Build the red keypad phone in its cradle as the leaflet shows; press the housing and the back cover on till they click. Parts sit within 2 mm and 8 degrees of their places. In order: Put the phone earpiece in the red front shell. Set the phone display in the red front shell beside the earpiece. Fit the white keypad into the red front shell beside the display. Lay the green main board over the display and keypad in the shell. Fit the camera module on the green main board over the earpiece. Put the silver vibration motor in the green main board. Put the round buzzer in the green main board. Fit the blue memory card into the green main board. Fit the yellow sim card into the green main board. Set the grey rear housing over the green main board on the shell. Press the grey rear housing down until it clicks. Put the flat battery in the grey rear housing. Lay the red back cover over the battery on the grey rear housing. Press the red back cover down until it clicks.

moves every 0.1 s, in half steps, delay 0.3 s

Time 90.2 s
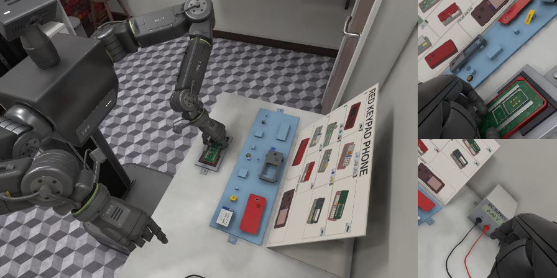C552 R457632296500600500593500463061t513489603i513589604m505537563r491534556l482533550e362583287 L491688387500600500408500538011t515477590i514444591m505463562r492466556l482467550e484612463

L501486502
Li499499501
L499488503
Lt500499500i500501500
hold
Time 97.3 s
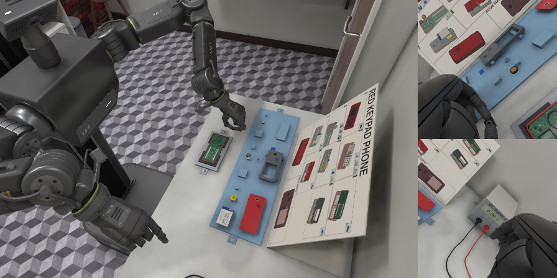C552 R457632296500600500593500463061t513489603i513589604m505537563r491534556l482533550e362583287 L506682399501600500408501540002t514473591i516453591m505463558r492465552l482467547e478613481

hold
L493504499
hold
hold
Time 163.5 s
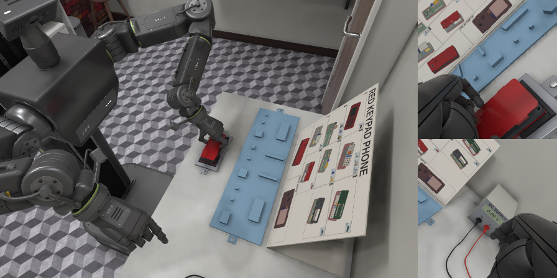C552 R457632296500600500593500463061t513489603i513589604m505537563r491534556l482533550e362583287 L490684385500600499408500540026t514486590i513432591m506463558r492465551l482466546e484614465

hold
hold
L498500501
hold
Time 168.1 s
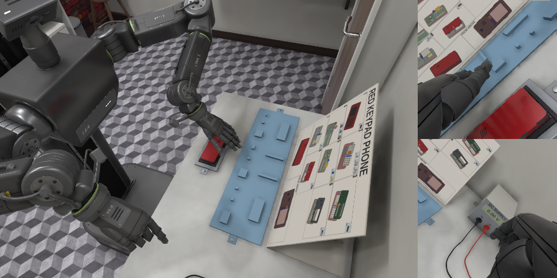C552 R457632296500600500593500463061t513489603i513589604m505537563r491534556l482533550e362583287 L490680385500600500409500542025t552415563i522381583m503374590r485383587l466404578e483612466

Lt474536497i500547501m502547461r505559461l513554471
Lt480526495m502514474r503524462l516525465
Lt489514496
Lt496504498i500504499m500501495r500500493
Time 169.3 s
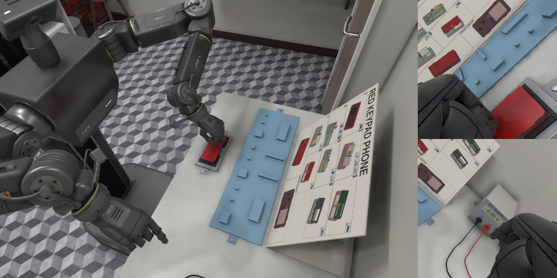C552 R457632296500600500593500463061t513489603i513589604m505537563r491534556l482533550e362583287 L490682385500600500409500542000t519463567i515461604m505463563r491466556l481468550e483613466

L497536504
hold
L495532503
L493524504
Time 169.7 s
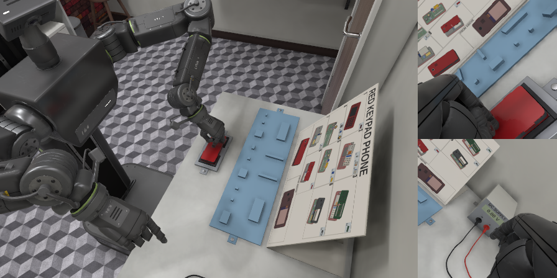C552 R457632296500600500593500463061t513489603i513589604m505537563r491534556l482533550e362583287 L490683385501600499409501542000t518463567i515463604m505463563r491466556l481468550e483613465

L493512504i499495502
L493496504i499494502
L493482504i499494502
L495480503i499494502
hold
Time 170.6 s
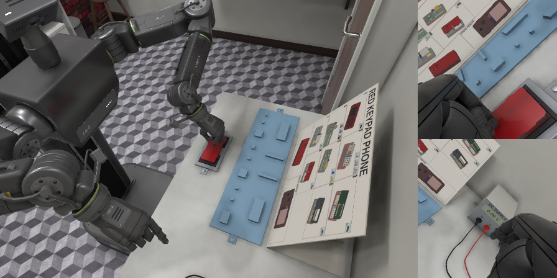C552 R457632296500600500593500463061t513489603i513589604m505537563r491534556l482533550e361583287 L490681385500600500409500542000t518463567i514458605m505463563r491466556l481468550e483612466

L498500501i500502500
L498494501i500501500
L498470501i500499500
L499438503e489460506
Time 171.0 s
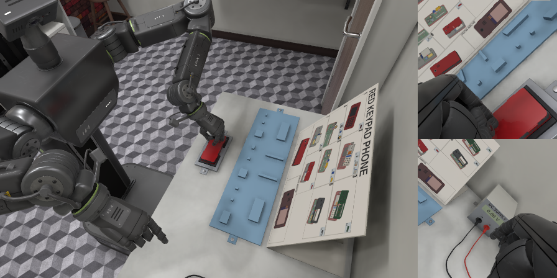C552 R457632296500600500593500463061t513489603i513589604m505537563r491534556l482533550e361583287 L490680385500600500409500542000t518463567i514460604m505463563r491466556l481468550e483612466

L497404506e478422514
L494380514i500499501e468408524
L486380537i500499500e455408547
L480396561i500499500e447428570
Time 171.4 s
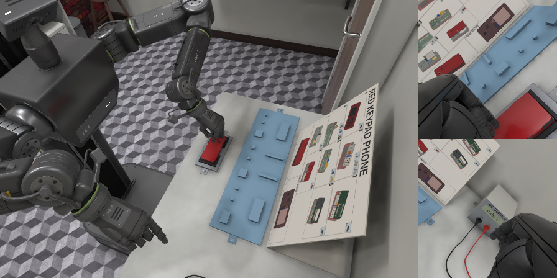C552 R457632296500600500593500463061t513489603i513589604m505537563r491534556l482533550e361583287 L490674385500600500409500542000t518463567i515461604m505463563r491466556l481468550e482610467

L475436580e450462584
L474472582
L480496561
hold
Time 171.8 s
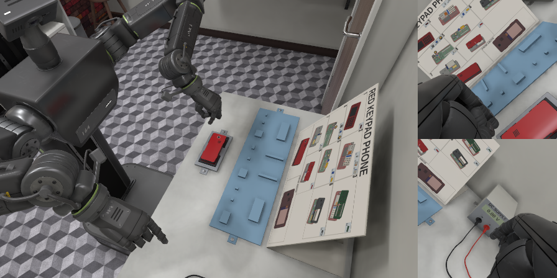C552 R457632296500600500593500463061t513489603i513589604m505537563r491534556l482533550e361583287 L488656391500600499409501542000t518463567i515461604m505463563r491466556l481468550e476595473

hold
hold
hold
hold
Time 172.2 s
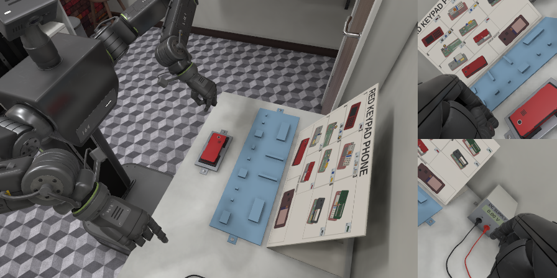C552 R457632296500600500593500463061t513489603i513589604m505537563r491534556l482533550e362583287 L486655400500600499409500542000t518463567i515460604m505463563r491466556l481468550e471595484

Lt500500502i499497501
L499500503t499502515i499485504m500499509r500501504l500500501
Lt497516532i500468504m499488529r500499521l501502512
Lt496536533i502461500m498469539r498477542l499491532
Lt497544519i504468496m499452530r498454540l496463538
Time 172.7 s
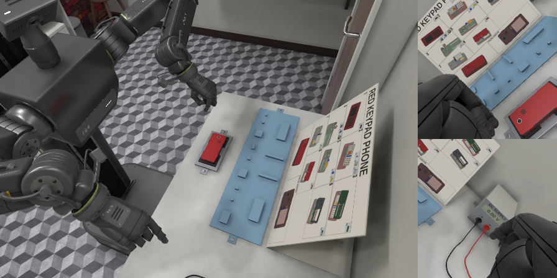C552 R457632296500600500593500463061t513489603i513589604m505537563r491534556l482533550e362583287 L485655400500600500409500542000t518463567i515460604m505463563r491466556l481468550e471595485

Lt498531505i503481496m500464513r498447522l495445521
Lt499516498m500478501r500469505l497459503
Lm500490499r500486499l499479494
Lr500494499l500492496
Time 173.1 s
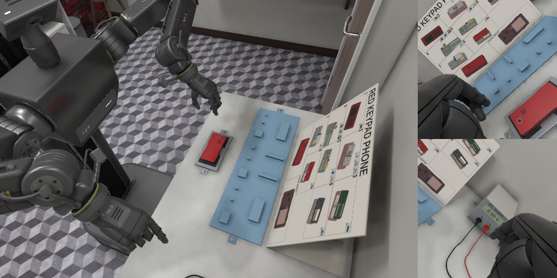C552 R457632296500600500593500463061t513489603i513589604m505537563r491534556l482533550e362583287 L486655400500600500409500542055t513494605i516420607m503434604r489446598l480457585e471595485

Lt500501500
hold
hold
hold
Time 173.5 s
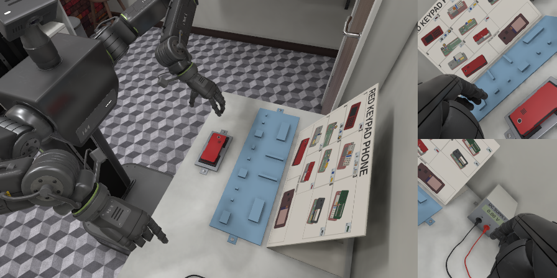C552 R457632296500600500593500463061t513489603i513589604m505537563r491534556l482533550e362583287 L486655400500600500409500542081t513510603i517413605m504411605r489412603l477413586e471595485

hold
hold
hold
hold
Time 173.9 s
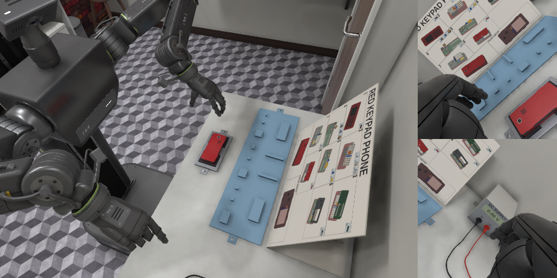C552 R457632296500600500593500463061t513489603i513589604m505537563r491534556l482533550e362583287 L486655400500600500409500542081t513510603i517413605m504410605r489410602l477413586e471595485

hold
hold
hold
hold
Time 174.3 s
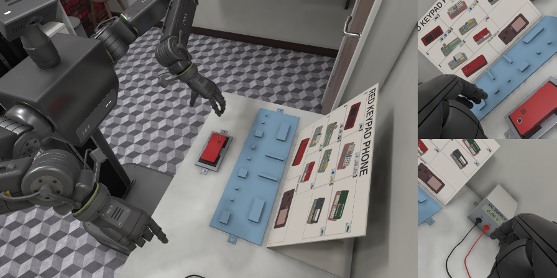C552 R457632296500600500593500463061t513489603i513589604m505537563r491534556l482533550e362583287 L486655400500600500409500542081t513510603i517413605m504410605r489410602l477413586e471595485

hold
hold
hold
hold
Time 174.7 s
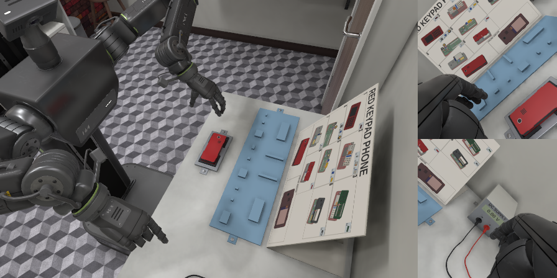C552 R457632296500600500593500463061t513489603i513589604m505537563r491534556l482533550e362583287 L486655400500600500409500542081t513510603i517413605m504410605r489410602l477413586e471595485

done
